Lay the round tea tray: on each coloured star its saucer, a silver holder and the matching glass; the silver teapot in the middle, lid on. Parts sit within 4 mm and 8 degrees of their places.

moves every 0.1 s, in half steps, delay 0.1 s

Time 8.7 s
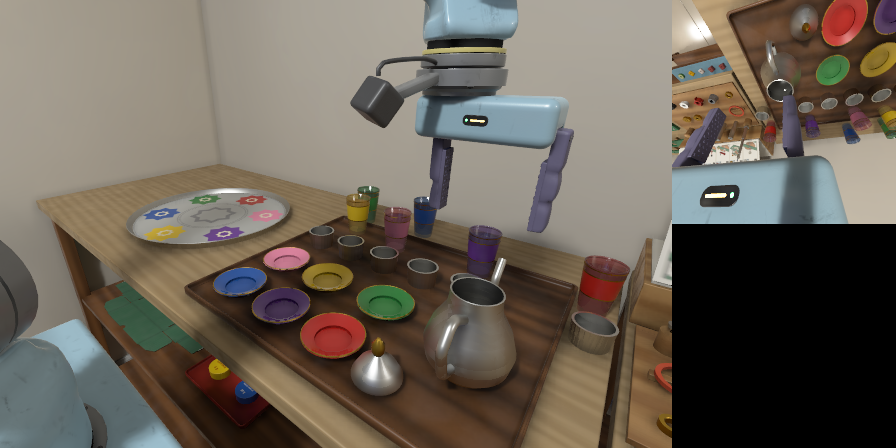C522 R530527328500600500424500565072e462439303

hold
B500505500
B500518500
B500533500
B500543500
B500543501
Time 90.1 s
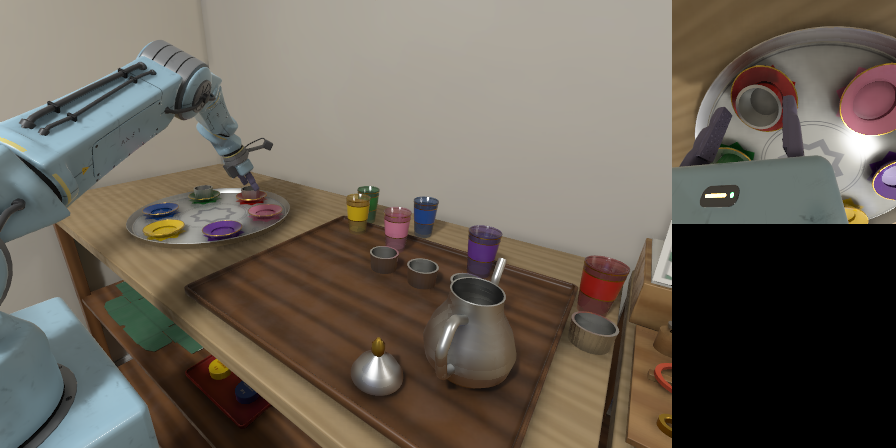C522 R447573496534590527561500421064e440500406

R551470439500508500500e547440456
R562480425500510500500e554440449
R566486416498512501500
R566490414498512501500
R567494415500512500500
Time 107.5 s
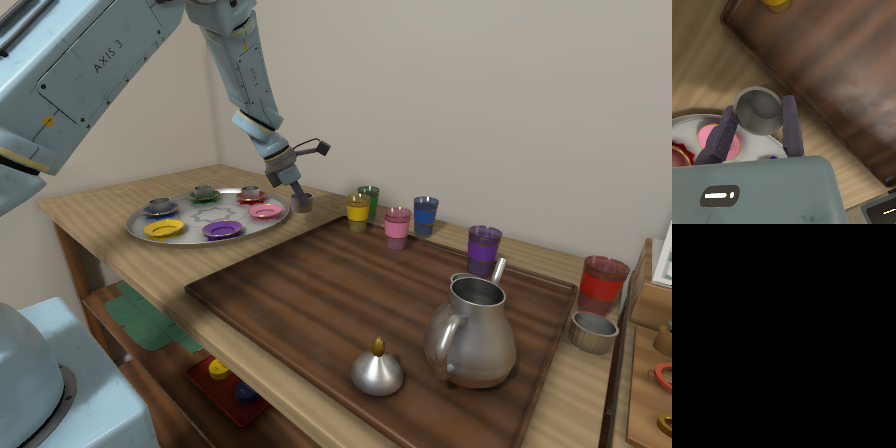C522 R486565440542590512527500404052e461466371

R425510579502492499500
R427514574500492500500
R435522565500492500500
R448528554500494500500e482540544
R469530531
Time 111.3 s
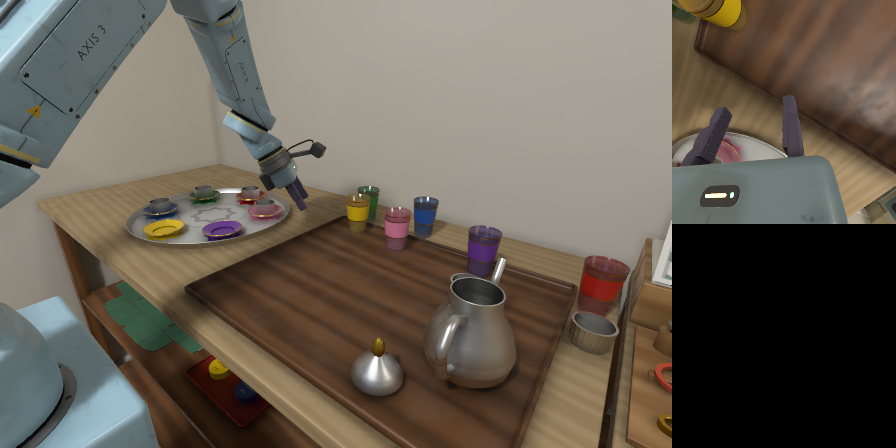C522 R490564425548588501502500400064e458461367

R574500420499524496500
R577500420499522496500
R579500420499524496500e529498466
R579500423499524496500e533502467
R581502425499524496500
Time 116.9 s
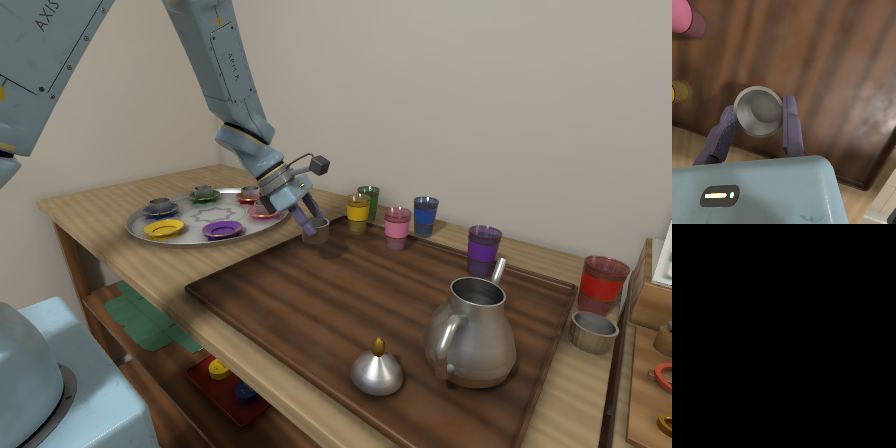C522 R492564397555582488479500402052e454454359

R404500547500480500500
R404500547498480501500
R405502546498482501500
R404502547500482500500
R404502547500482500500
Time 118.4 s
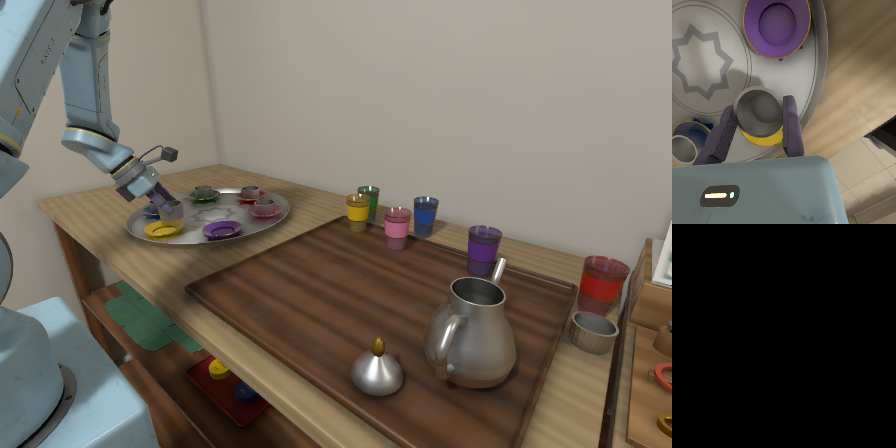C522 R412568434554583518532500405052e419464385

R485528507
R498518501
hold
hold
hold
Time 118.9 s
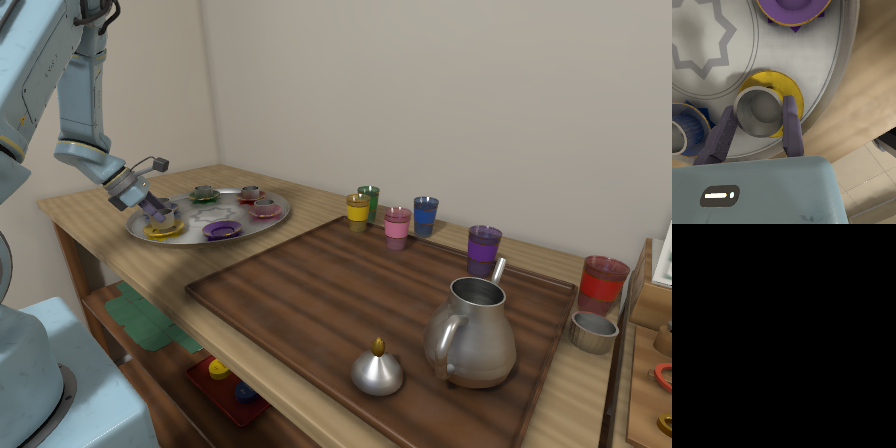C522 R407574437553583519535500406052e416468390

hold
R500508497
R502516496e508510509
R503518497
R502514499
R500508500
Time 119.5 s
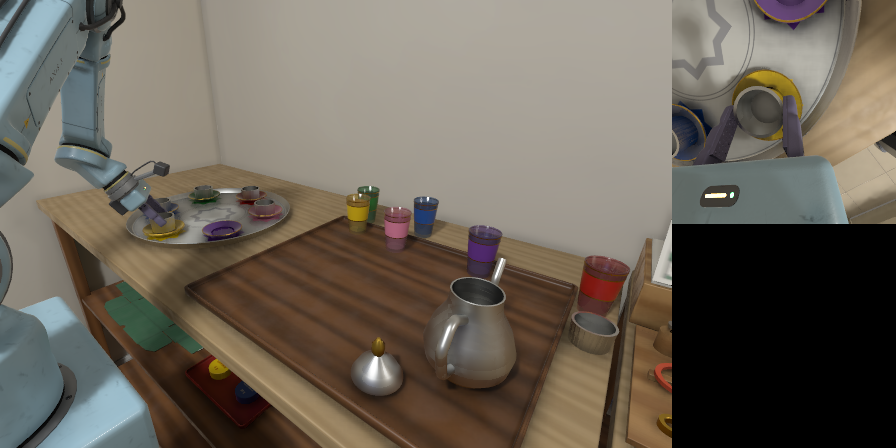C522 R407577436553583519535500406052e417470392

hold
hold
hold
R500500500500500500511
hold
hold
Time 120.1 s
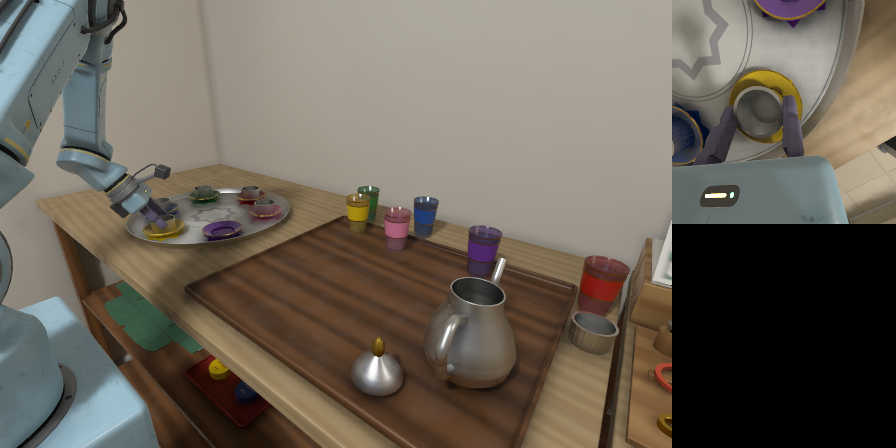C522 R407578436553583519535500406053e417471392

hold
hold
hold
R502486496
R502470493
R506452492
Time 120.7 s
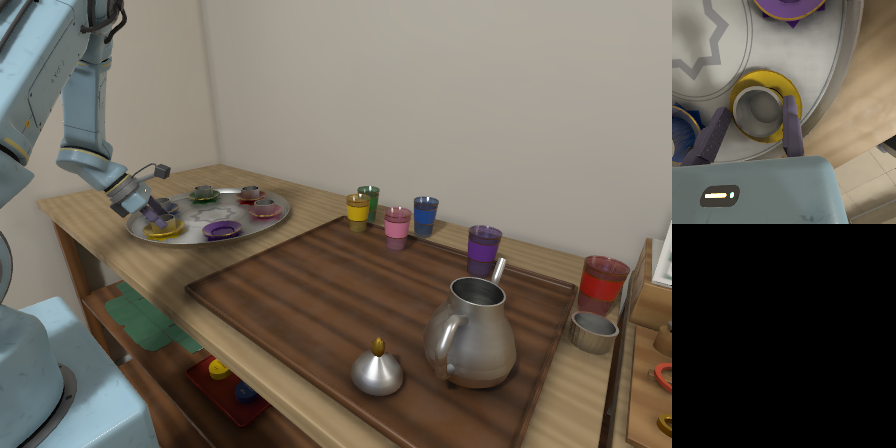C522 R407577436553583519535499406063e417470391

R514440491500502500500
R537434482500506500500
R561438470500510500500
R579448460500514500500
R588458455500516500500
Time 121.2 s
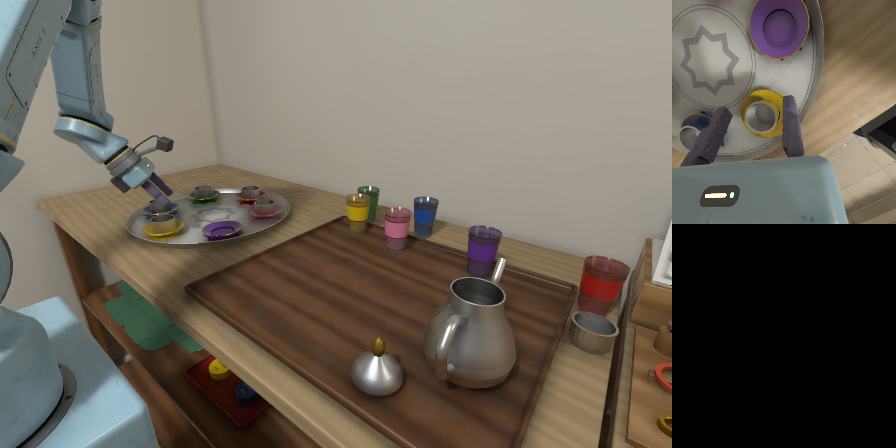C522 R416561431554583517531500405063e421458379

R594468453500516500500
R595474452500516500500
R595478452500516500500e534476448
R597480450500518500500e534480451
R597484450500518500500
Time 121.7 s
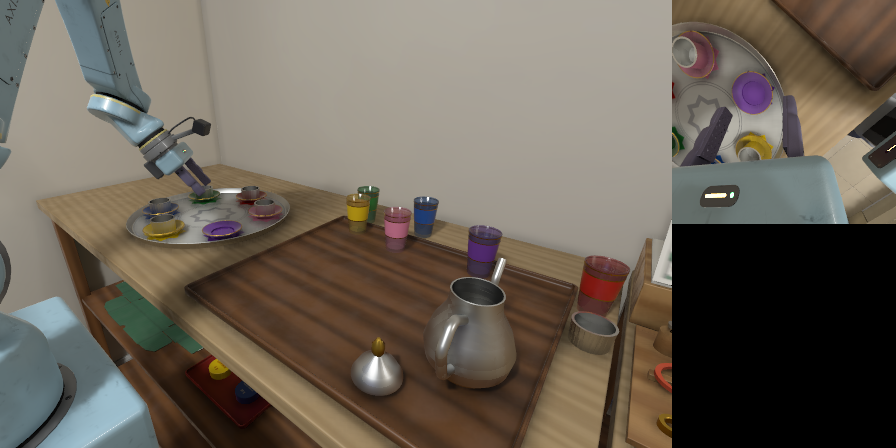C522 R441552419556583509516500401063e431448363

R595484452500516500500
R597486450500516500500
R595488452500516500500
R597490450499518498500
R597490450499518498500
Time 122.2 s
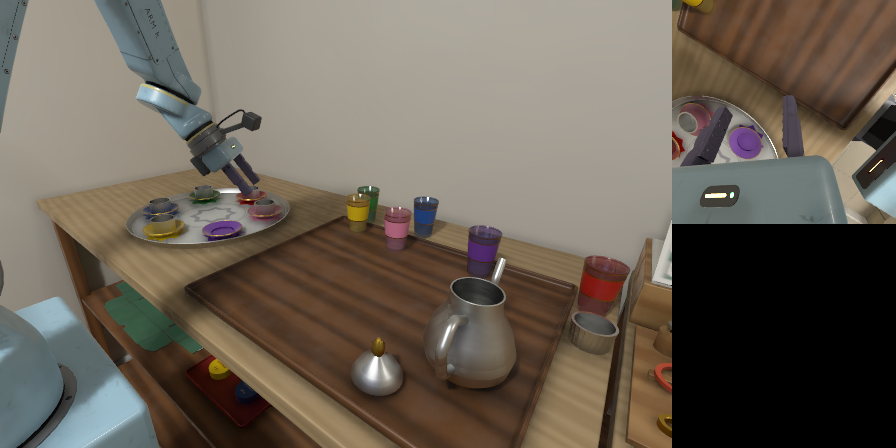C522 R468548405556583501500500400063e437444351

R595492452500516500500
R597492450500516500500
R597492450500516500500
R597494450500516500500
R597494450502518499500
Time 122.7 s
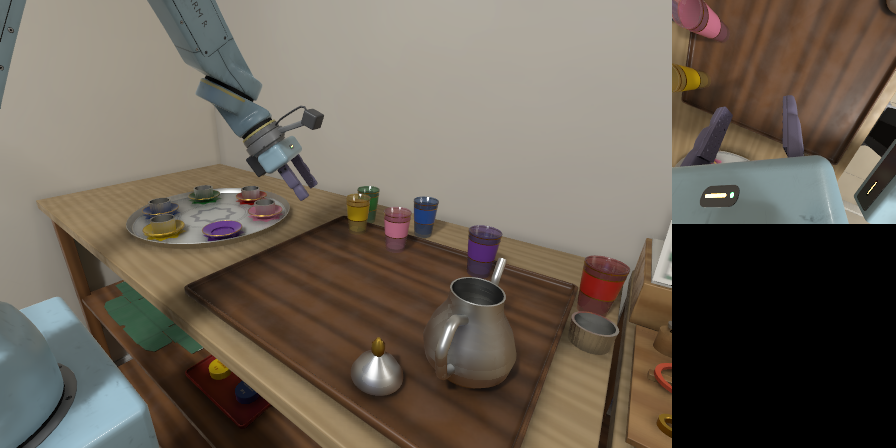C522 R495546392555583491484500401063e444444345

R597496450502518499500
R595498449500516500500
R597498450500516500500e548516486
R597500450499516498500e552520488
R595500452499516498500
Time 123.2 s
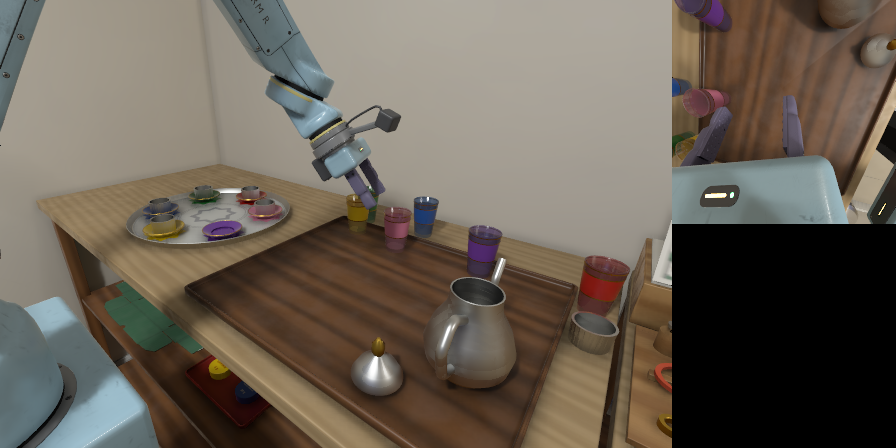C522 R522545378553583482468500405063e456447341

R595502452500516500500
R597506450500516500500
R597510450500516500500
R595512452500516500500
R594514450500516500500
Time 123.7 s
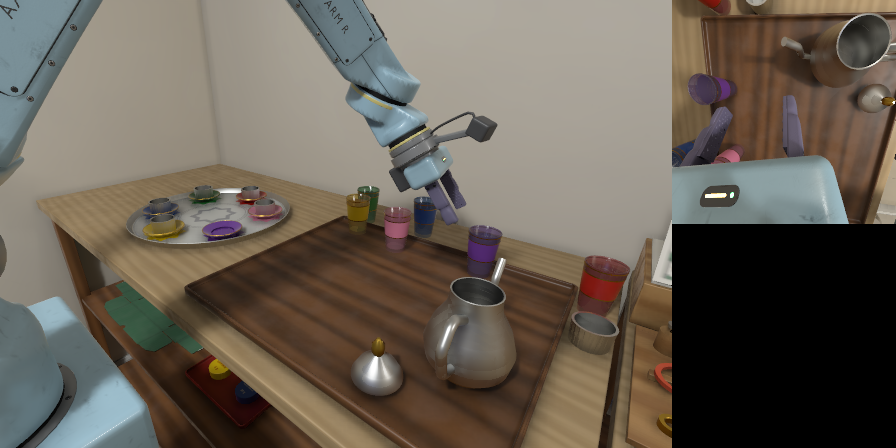C522 R549546364550583474453500412063e471455339

R594520450500516497500
R594526453500516497500
R591534456500516500500
R586546457500514500500
R579556460499514498500
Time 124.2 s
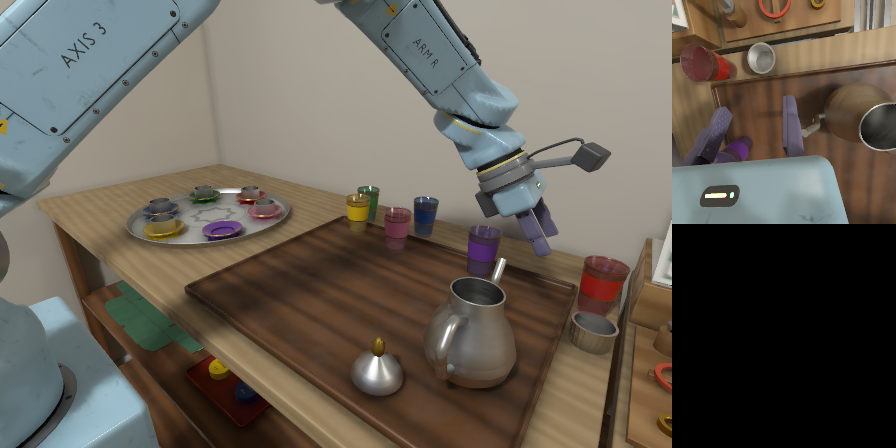C522 R575552351545583466440500420063e488470337

R562568469499510498500e556578492
R545576478500506500500
R524562488502504499500
R509542498
R501520502
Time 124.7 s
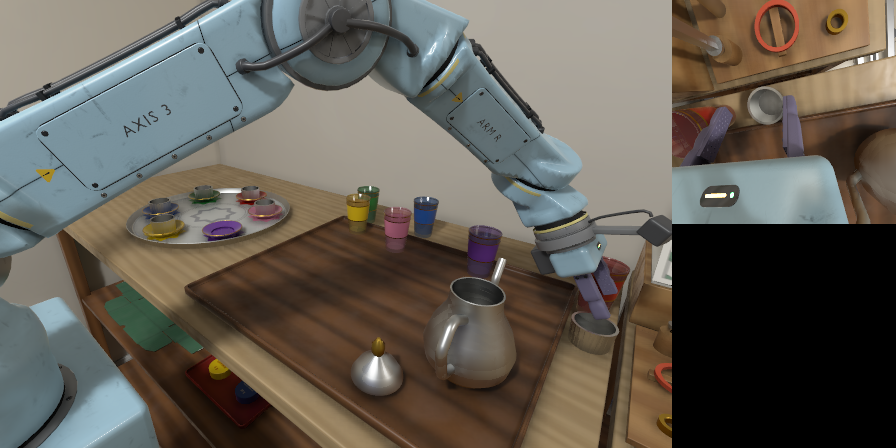C522 R590570343541583462433500426063e502489336

hold
hold
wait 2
R498508501
R497518503
R500530503
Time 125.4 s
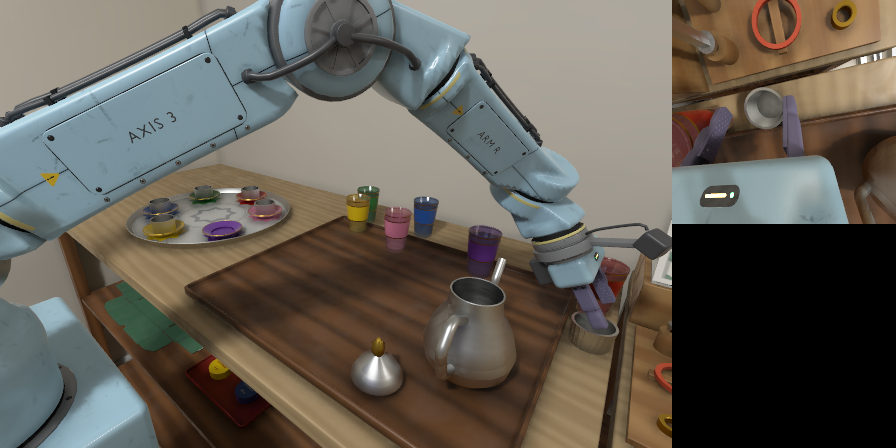C522 R590573343542583462433501426063e503491336

R503536503
R501526502
hold
hold
R502500499500500500460
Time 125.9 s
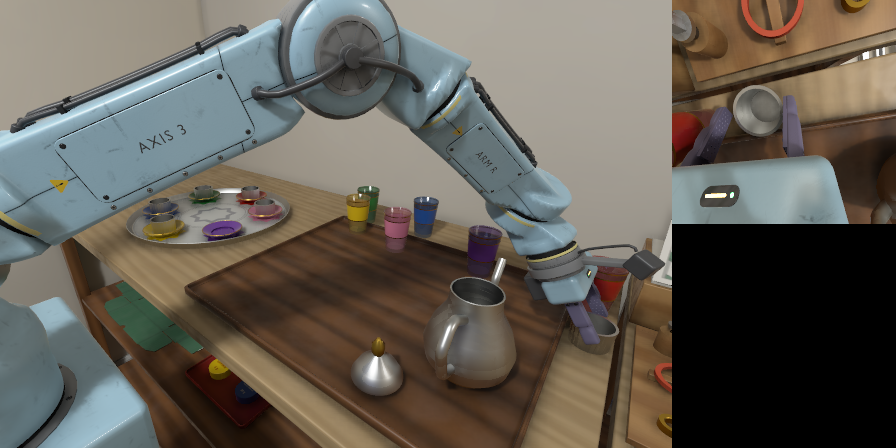C522 R590579344542583462433500426063e504494337

R502500499500500500460
R500500500500500500460
R500500500500500500460
R500500500500500500490
R500500500500500500490
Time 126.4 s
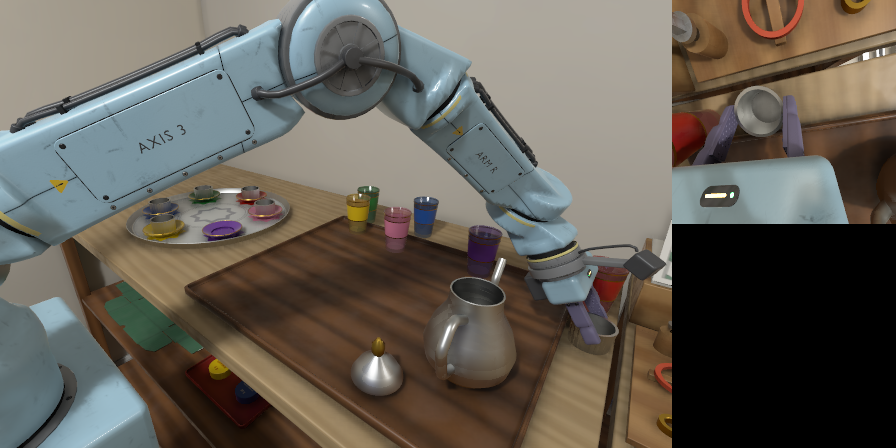C522 R590579344542583462433500426052e504494337

R500500500500500500490
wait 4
R500486500
R500470500
R500450500
R497436503
R485424513500498500500
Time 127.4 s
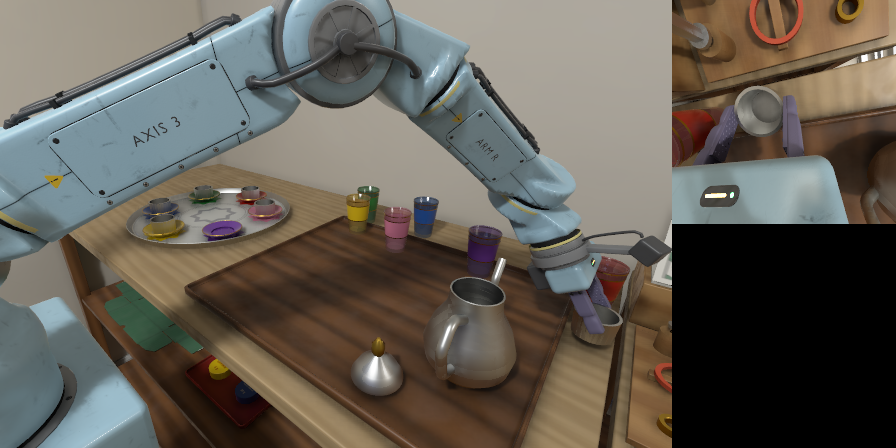C522 R590573344542583462433500426052e503491337

R469424526498496501500
R451436544500492500500
R434452558500488500500
R423470564500486500500
R419482565500486500500e452450517
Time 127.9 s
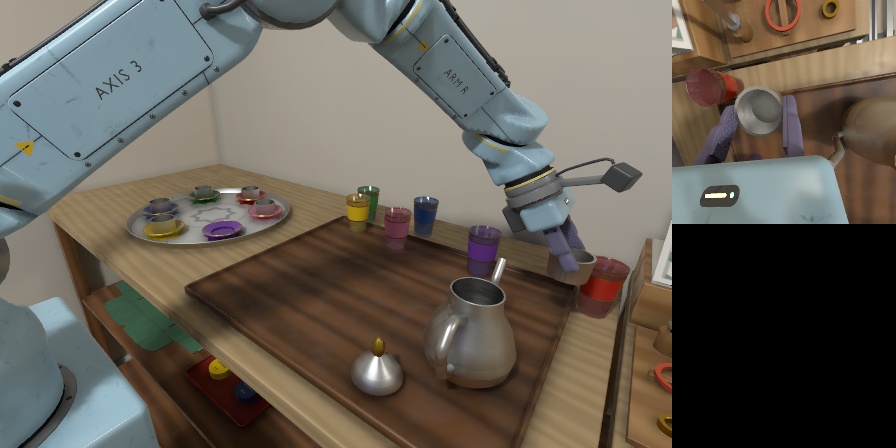C522 R580555353545582465438500422052e492475339

R416490565498488501500
R416496565498488501500
R415500566501486502500
R414502562501486502500
R414504562500486500500
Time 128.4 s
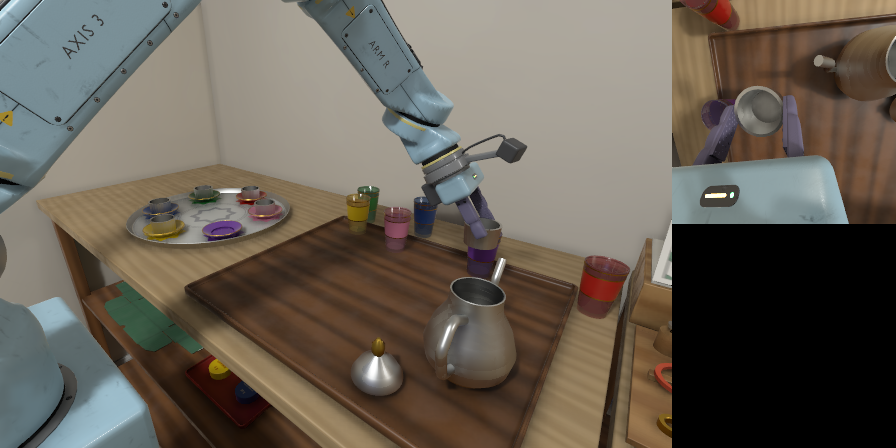C522 R557553371549582471449500414052e478464345

R414504562500486500500
R412502560500486500500
R411502559500486500500
R413504558500488500500
R411504556500488500500e466486518
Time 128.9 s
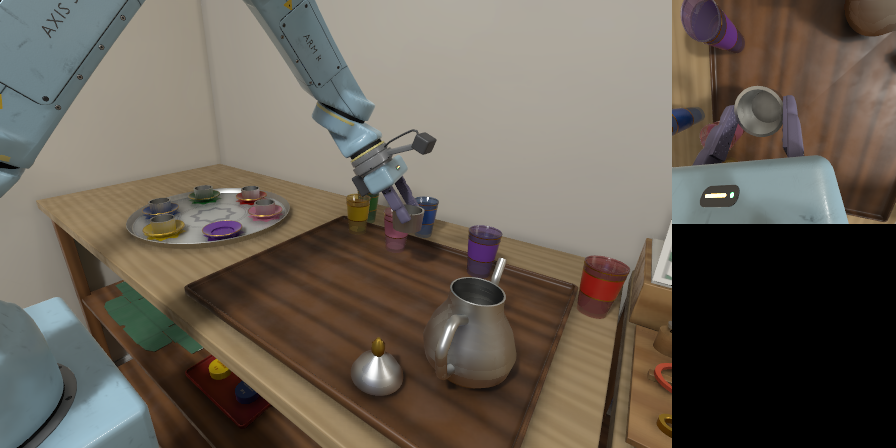C522 R532554387552582478461500408052e466457352

R408504556498486501500
R410504554498486501500
R410504554501486502500
R410504552501486502500
R407506551500486500500
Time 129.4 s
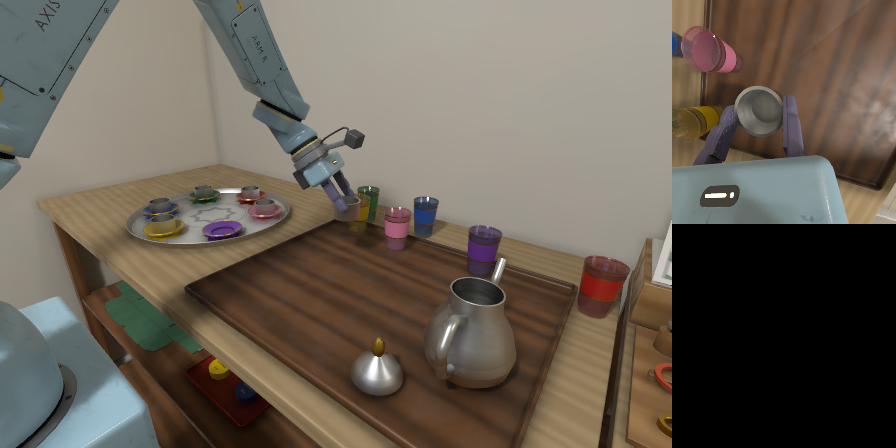C522 R507555403554583485473500404052e456454358

R405506551500486500500
R406508550500486500500
R405510548500486500500
R405512548500486500500
R404512547500486500500e472510532
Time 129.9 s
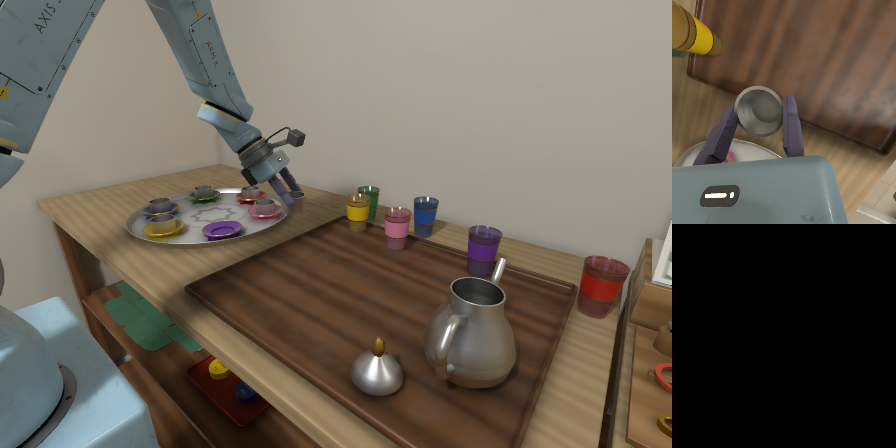C522 R481557416556582493487500401052e445454366

R405516546500486500500
R405520543500486500500
R404526541500488500500
R408532540500488500500
R422542534500488500500
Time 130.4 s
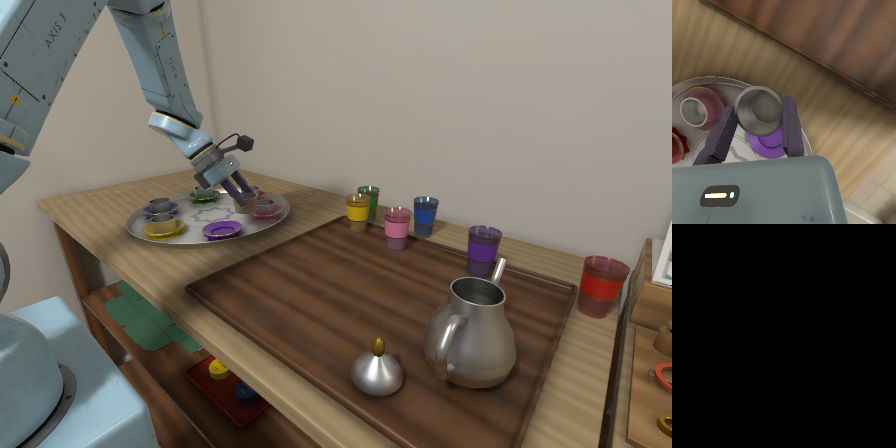C522 R454562428557582500499500400052e436458376

R441548523501490502500
R468546514
R488536505
R498518501500500500500
R500504500
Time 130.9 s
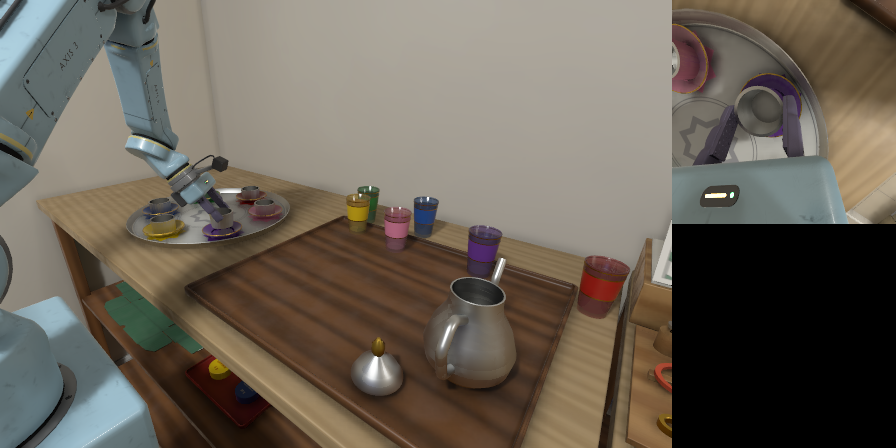C522 R441573434556583504506500400052e431466386

hold
hold
hold
R499508498
R499516498
R500516500
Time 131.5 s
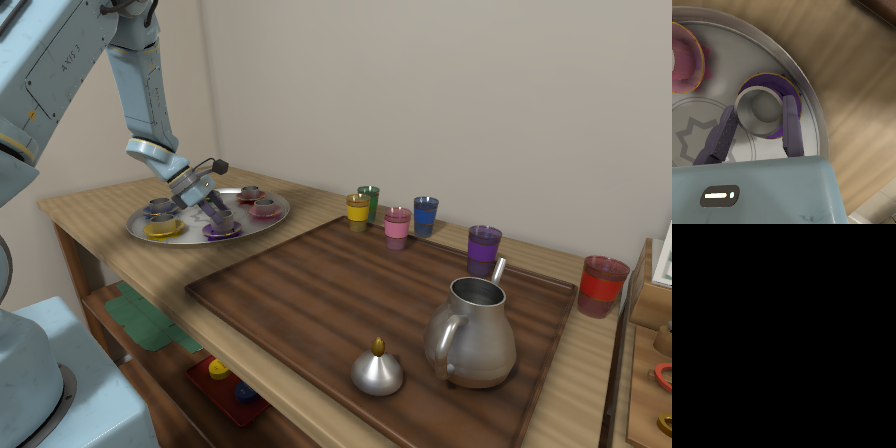C522 R441574434556583504506500400052e431467387

R500514500
R500508500
hold
hold
R500500500500500500511
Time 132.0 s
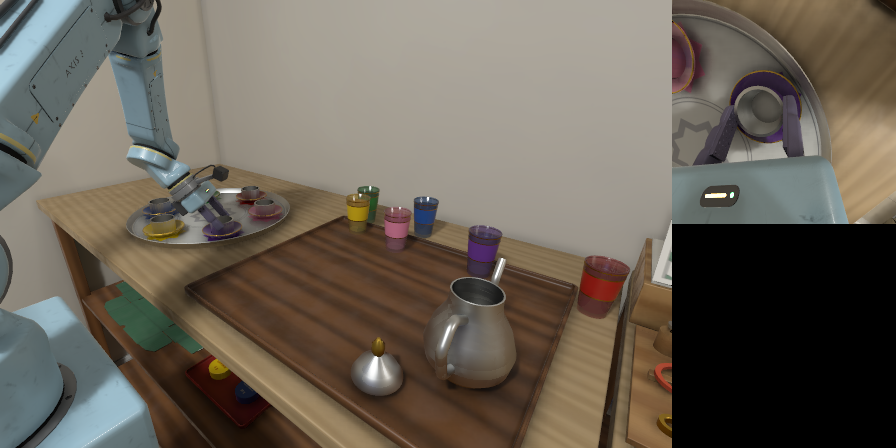C522 R441577434556583504506500400052e431469388

hold
hold
hold
hold
hold
R500488497
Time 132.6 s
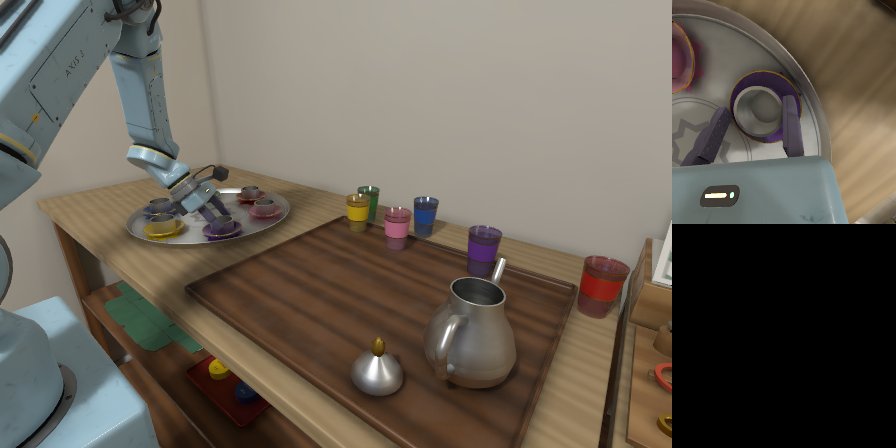C522 R441577434556583504506500400063e431469388

R502472493
R507458496
R518452503498498501500
R544452512500492503500e529476466
R574460519500488503504e544482466
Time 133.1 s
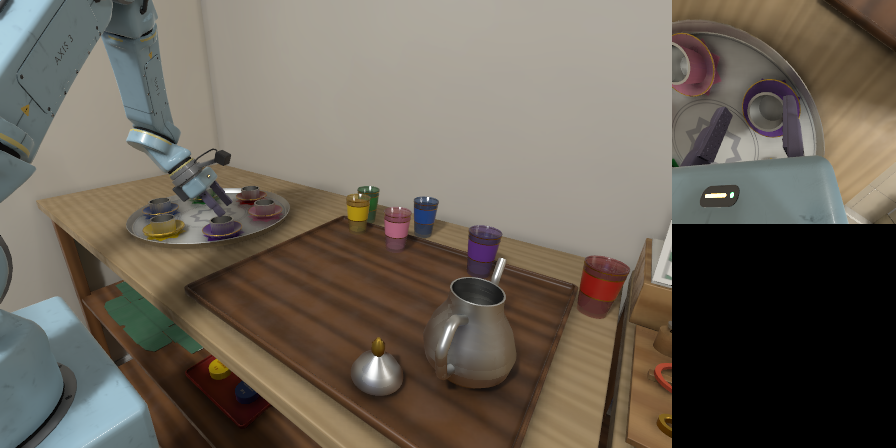C522 R444568434556583505508500400063e431463383

R591470525498486504500
R597474526499484506500
R600478526499484506500
R601482527498484504500
R602486529500484503500
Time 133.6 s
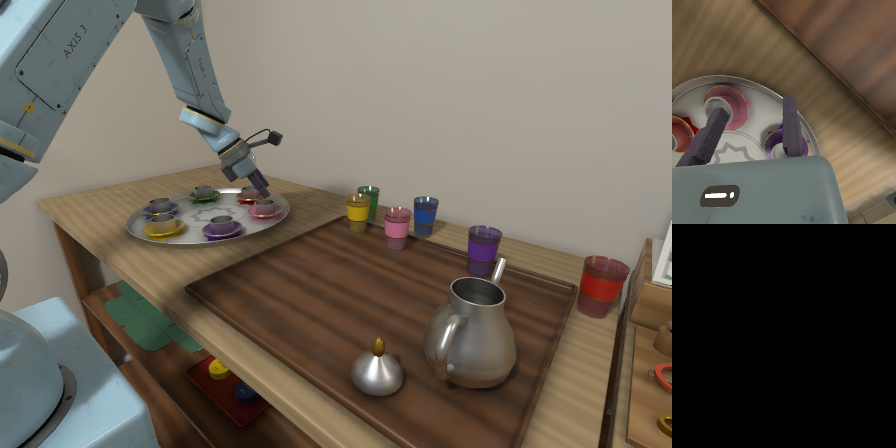C522 R469560441551585511522500402067e444461375

R600486526501484504500
R600486526499484506500
R603488526499484506500
R601490527498484504500
R601492527498484504500
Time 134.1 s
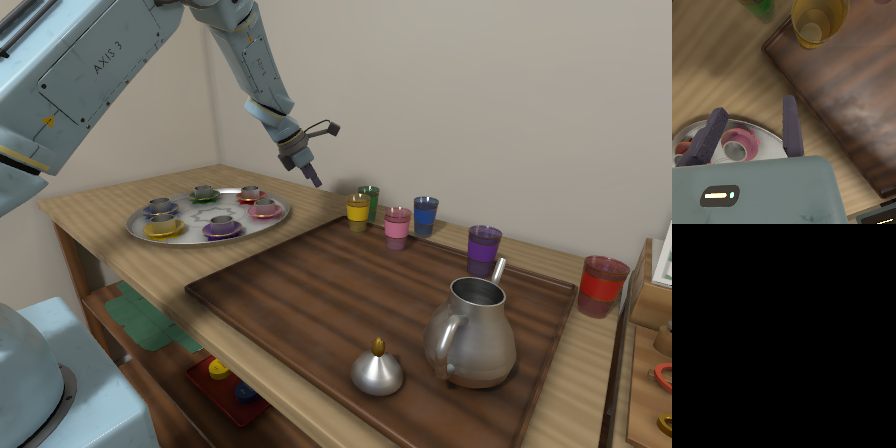C522 R498556448545588518536500407067e460466372

R601496527498484504500e569550495
R600498526498484504500
R594504525498484504500
R585512523500484503500
R560518515498490501500
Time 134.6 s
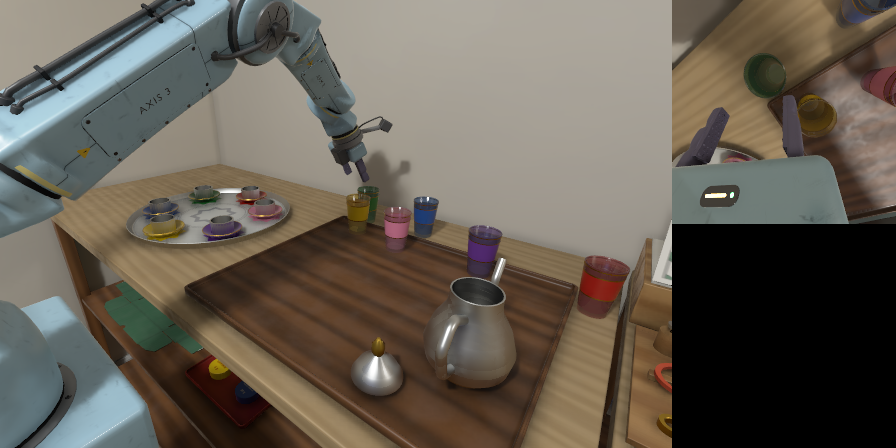C522 R527556456538590523551500414067e480484372

R530520508500494500500
R509514505
hold
hold
hold
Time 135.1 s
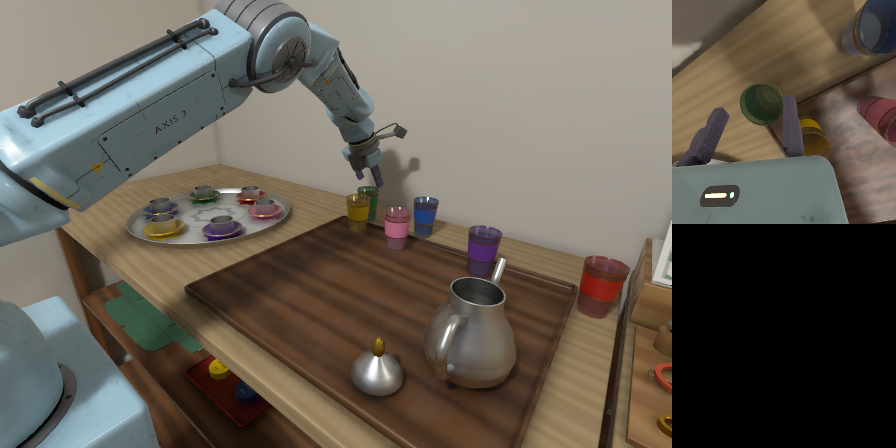C522 R531559457537590524553500415067e482489373

hold
R498510501
R500522503
R498538504
R497546505
R495540504
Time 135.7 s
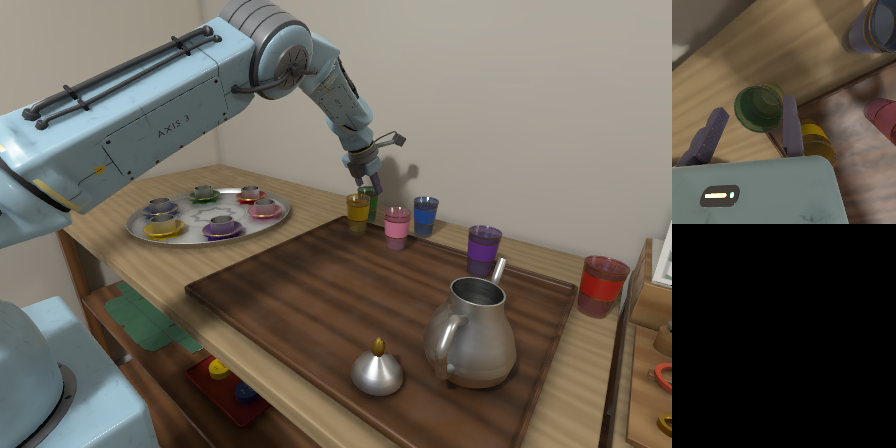C522 R531565458537590524553500415067e483491374

R498526501
R500512500
hold
hold
R500500500500500500460
R500500500500500500460
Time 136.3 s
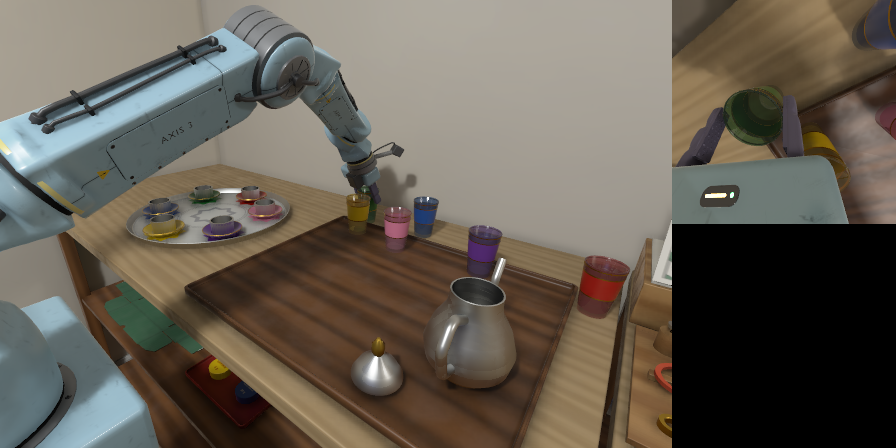C522 R530570458537590524553500415067e483494376

R500500500500500500460
R500500500500500500460
R500500500500500500490
R500500500500500500490
R500500500500500500490
